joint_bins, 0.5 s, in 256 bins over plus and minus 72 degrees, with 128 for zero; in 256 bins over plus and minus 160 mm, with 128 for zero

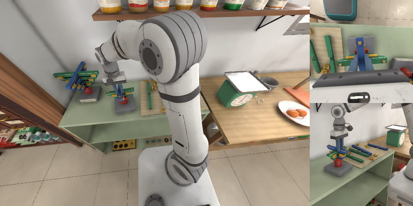R joints -37 17 100 0 62 30, 462 305 167, 1 0 -100, -13 99 0, 19. Torso joints 385. Base. Camera -1 142 610, 62 -7 -78, -11 -99 0

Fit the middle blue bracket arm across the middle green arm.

128 129 129 128 126 128 0 128 128 128 128
